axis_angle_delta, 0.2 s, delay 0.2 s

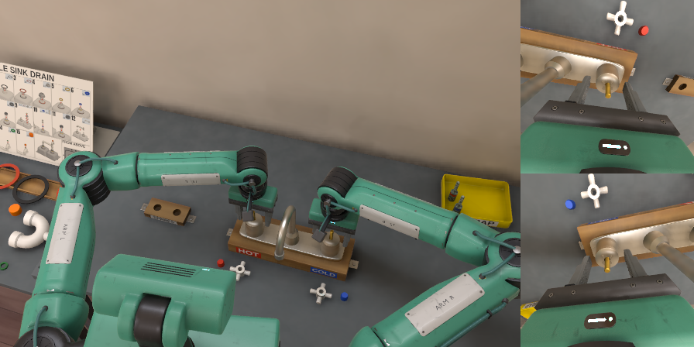R 491 -264 102, 1 0 -100, 22 98 0, 63. L 536 -69 103, 0 1 -100, 20 98 1, 63. Base. Camera -222 -188 1260, 61 8 -79, 9 -100 -3

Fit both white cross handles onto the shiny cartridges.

right position: -0.9 0.1 5.6; rotation: 0.03 -0.02 1.00 5.0
left position: -0.7 0.2 5.8; rotation: 0.01 -0.01 -1.00 5.0
base: 0.0 0.0 0.0
